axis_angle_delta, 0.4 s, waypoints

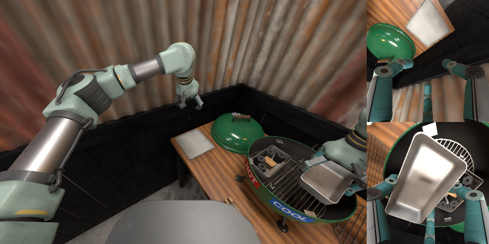R 319 -468 236, 0 0 -100, 87 49 0, 91, tips 0 -71 146, 34 29 146, -34 29 146. L 609 -35 334, 39 -17 -91, -25 93 -28, 67, tips 0 42 147, 36 -21 147, -36 -21 146. Base. Head 0 40. Camera 110 -3 640, 76 0 -65, 0 -100 0

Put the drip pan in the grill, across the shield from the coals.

right position: -0.2 -0.4 -6.7; rotation: 0.19 0.56 0.80 0.1; gripper: 7.7; thumb: 0.0 2.1 0.2; index: -1.2 -1.6 -0.4; middle: 1.2 -1.6 -0.4
left position: 0.0 0.0 0.0; rotation: -0.74 0.67 -0.02 0.1; gripper: 6.7; index: -0.1 0.0 -0.1; middle: 0.0 0.0 0.0
base: 0.0 0.0 0.0
